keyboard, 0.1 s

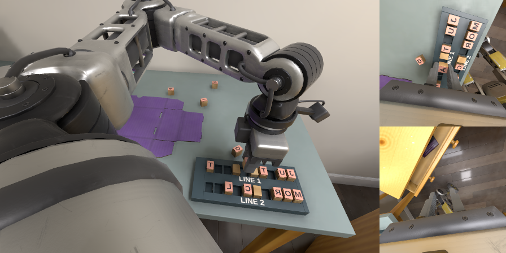R 403 273 -246, 0 100 0, -12 0 -99, 34. L 128 322 208, 0 100 0, -12 0 -99, 21. Base. Head 54 46. Camera 385, 0 72 70, 100 0 0

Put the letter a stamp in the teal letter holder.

L> f1 w1 x21
